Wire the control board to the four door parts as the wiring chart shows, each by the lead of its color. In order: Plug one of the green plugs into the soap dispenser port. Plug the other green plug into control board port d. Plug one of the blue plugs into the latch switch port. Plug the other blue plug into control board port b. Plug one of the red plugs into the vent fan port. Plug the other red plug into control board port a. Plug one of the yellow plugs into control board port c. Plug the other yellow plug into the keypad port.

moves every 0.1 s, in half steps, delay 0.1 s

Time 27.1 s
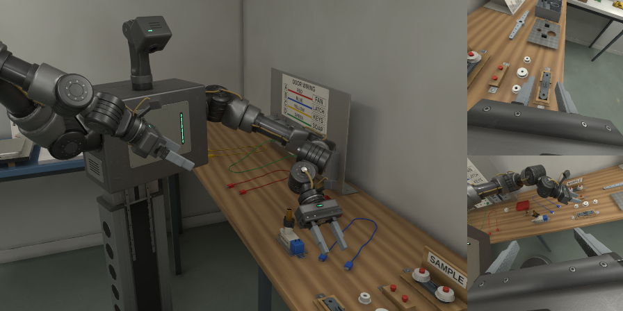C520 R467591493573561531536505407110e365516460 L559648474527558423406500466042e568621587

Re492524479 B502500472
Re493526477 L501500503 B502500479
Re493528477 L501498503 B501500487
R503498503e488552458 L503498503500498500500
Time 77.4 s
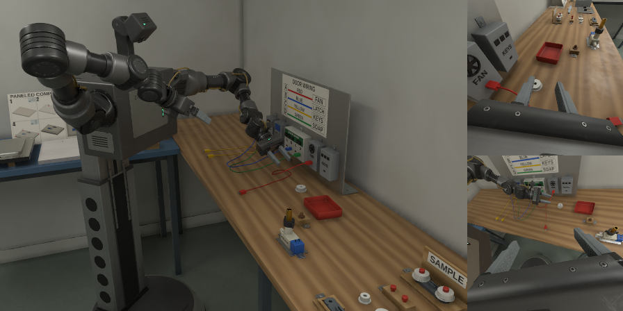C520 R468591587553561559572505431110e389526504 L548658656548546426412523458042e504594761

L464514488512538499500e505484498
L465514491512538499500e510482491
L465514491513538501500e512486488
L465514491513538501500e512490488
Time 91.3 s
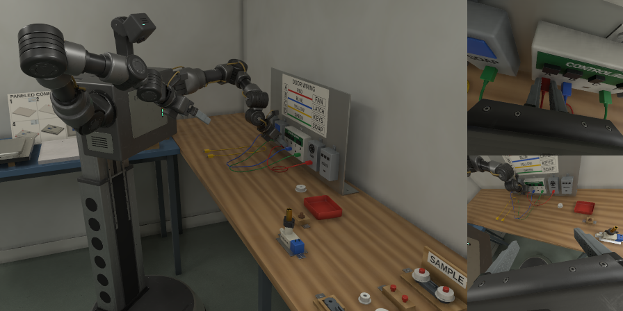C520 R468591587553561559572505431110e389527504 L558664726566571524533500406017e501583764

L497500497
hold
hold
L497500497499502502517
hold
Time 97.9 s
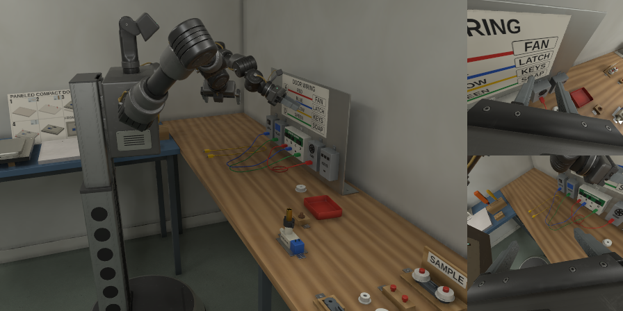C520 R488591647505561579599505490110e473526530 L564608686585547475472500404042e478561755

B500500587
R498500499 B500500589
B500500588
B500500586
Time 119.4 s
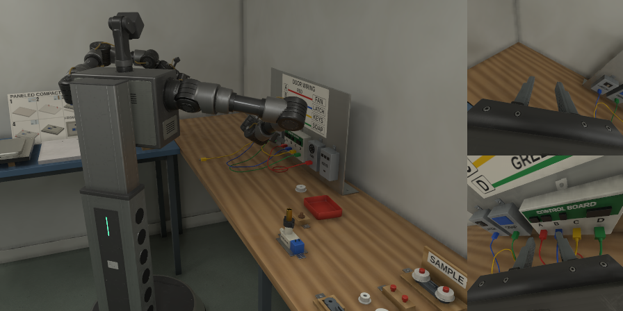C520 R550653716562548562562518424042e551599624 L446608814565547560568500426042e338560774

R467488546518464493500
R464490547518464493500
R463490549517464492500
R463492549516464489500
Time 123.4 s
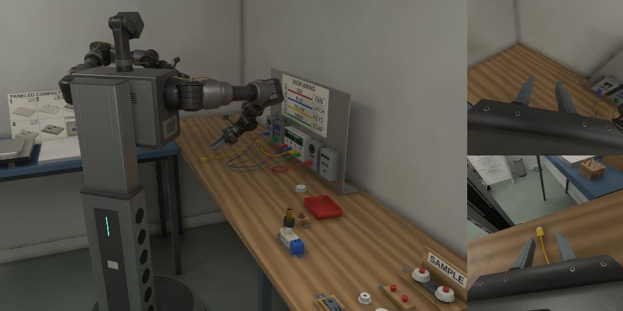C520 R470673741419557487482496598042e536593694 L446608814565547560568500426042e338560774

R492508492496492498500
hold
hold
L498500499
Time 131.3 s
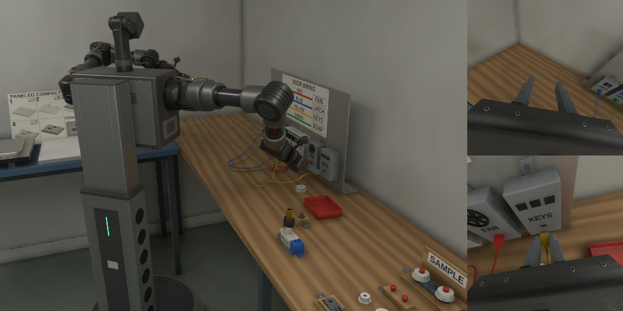C520 R580664644577557527533500406017e530576578 L446607814565547560568500426042e338560774

hold
R505500502
R515500506
R522500510
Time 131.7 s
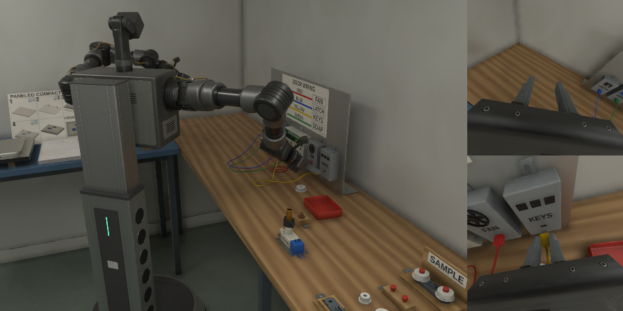C520 R581664644577557527533500406017e530576579 L445607814565547560568500426042e338560774

R523500508
R521502507 L500500500
R524502510
R521504511
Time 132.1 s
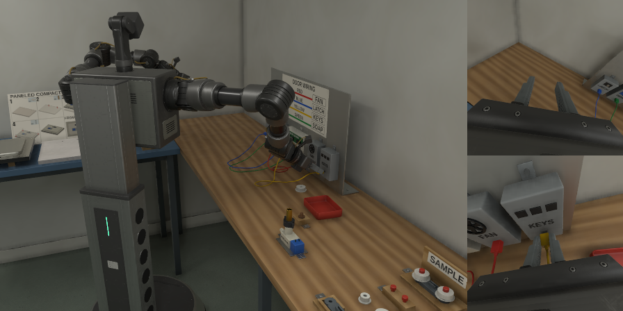C520 R584664645577558527533500406017e532576580 L445607814565547560568500426042e338560774

L504502502
R508502506
R499500502
R495498502
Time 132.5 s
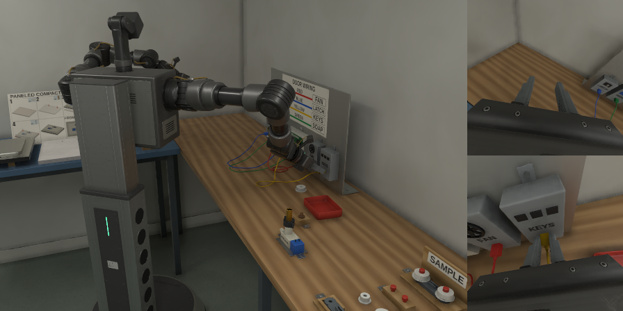C520 R586664646577558527533499406017e532576581 L445607813565547560568500426042e338560774

R495498502
hold
R495498502
R496498500 L500500500
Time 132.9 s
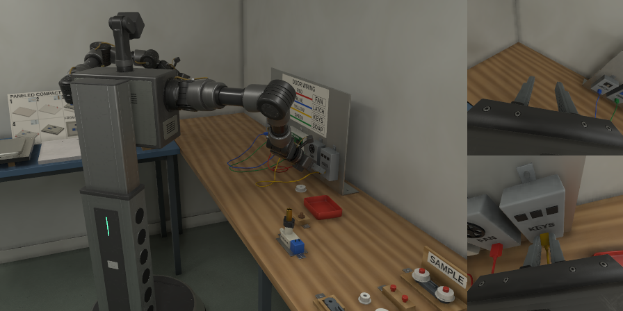C520 R586664646578557527533499406017e532576581 L446608814565547560568500426042e338560774

L500500500
R496498500500500500517
hold
hold
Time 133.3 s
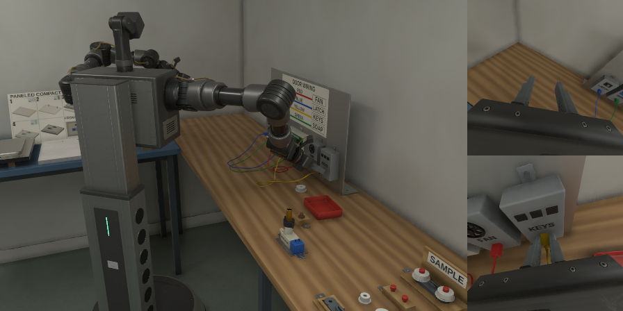C520 R586664646578557527533500406017e532576581 L446608814565547560568500426042e338560774

hold
hold
hold
R497498501
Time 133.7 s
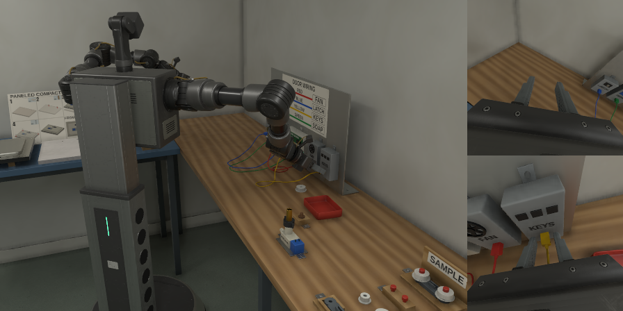C520 R585664646578557527533500406034e532575581 L446607814565547560568500426042e338560774

R488482497
R480464491501498498540
R476450485503496493540e458490457
R480442480507496484540e449508447
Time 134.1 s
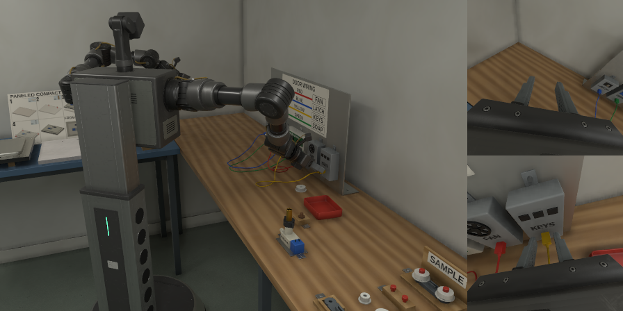C520 R583661645578557527533500406034e530574578 L446608814565547560568500426042e338560774

R500442461509496475530 L498498499
R518444440510494472500
R506440426509496475500
R475438428505500483500
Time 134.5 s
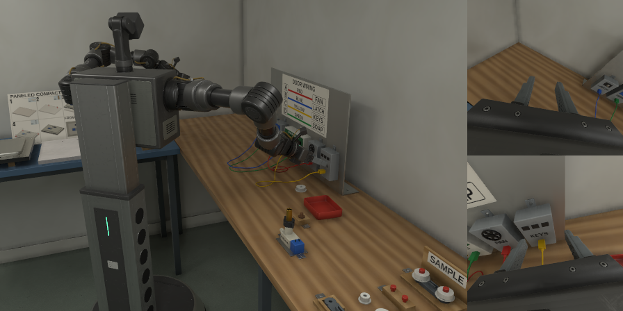C520 R583649638584544533536500407075e518575567 L446607814565547560568500426042e338561774

R446438444
R435444465501504498500
R444458482501506503500
R461474489500506504500
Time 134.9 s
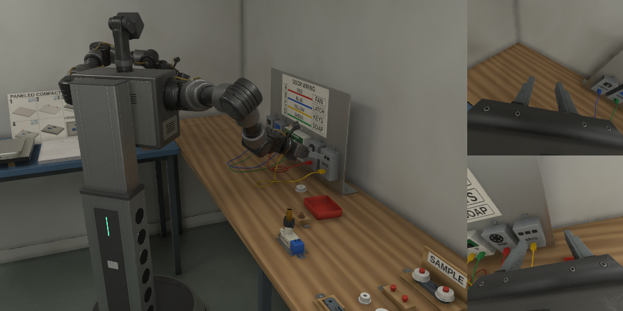C520 R574637626587537533536499407075e502569558 L445607814565547560568500426042e338561774

R483488495
R495496496499500502500 L503500499
R499500497
hold
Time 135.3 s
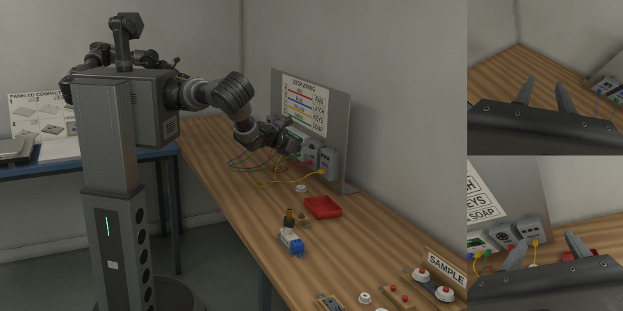C520 R569634625587539531533500406075e498564556 L446607814565547560568500426042e338561774

hold
hold
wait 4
R501500503
hold
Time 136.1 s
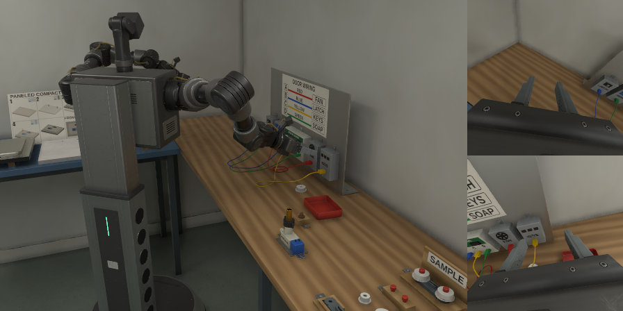C520 R569634624587539531533500406075e498564556 L446607814565547560568500426042e338561774

R500500500
hold
L498500499
hold
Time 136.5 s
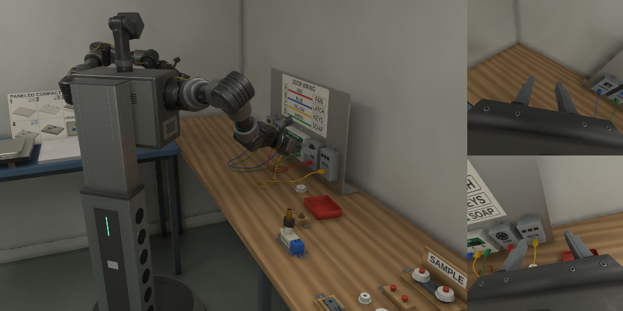C520 R569634625587539531533500406075e498564556 L446607814565547560568500426042e338561774

hold
hold
hold
hold
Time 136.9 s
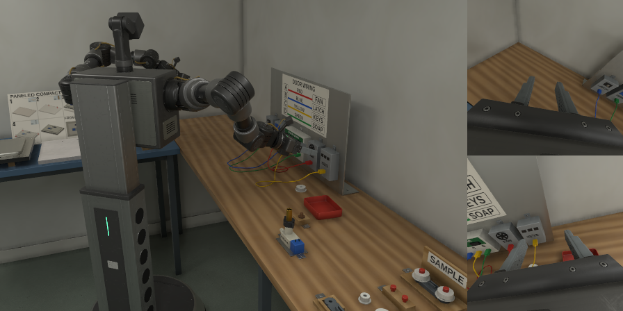C520 R569634625587539531533500406075e498564556 L446607814565547560568500426042e338561774

done
